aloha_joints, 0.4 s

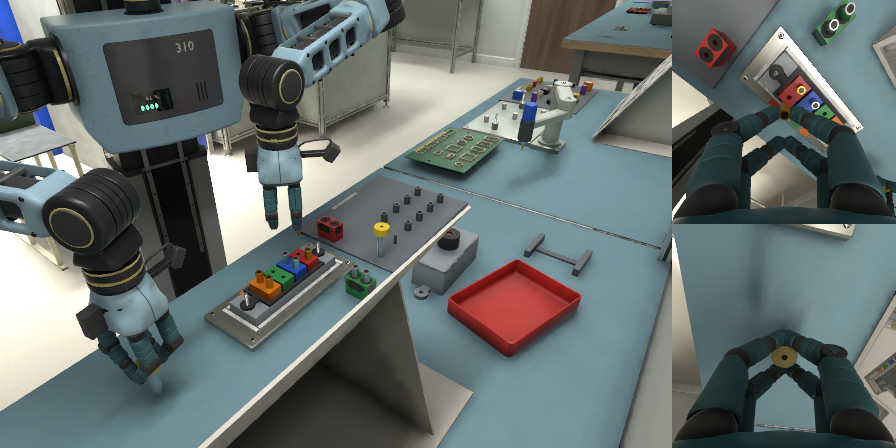R joints 88 45 -93 86 -91 85 -164, 533 -229 59, 0 0 -100, 90 43 0, 0, tips 19 -3 130, 19 4 130, -19 4 130, -19 -2 129. L joints 110 22 -109 101 -73 77 43, 433 38 116, -2 1 -100, 87 -50 -2, 6, tips 18 12 130, 19 -11 131, -19 -6 128, -19 6 128. Torso joints 681. Base. Camera 997 -270 508, -68 50 -53, 60 80 -2
[1.919, 0.390, -1.897, 1.757, -1.271, 1.344, 0.753, 0.06, 0.018, 0.012, 0.130, 0.019, -0.011, 0.131, -0.019, -0.006, 0.128, -0.019, 0.006, 0.128, 1.532, 0.777, -1.632, 1.505, -1.595, 1.479, -2.860, 0.00, 0.019, -0.003, 0.130, 0.019, 0.004, 0.130, -0.019, 0.004, 0.130, -0.019, -0.002, 0.129, 0.681, 0.000, 0.000, 0.000]

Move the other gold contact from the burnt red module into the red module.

[1.878, 0.366, -1.924, 1.748, -1.324, 1.290, 0.780, 0.00, 0.018, 0.002, 0.127, 0.019, 0.004, 0.123, -0.019, 0.003, 0.124, -0.019, -0.002, 0.124, 1.532, 0.778, -1.632, 1.506, -1.595, 1.478, -2.860, 0.00, 0.019, 0.002, 0.128, 0.019, -0.005, 0.126, -0.019, -0.002, 0.127, -0.019, 0.004, 0.127, 0.681, 0.000, 0.000, 0.000]
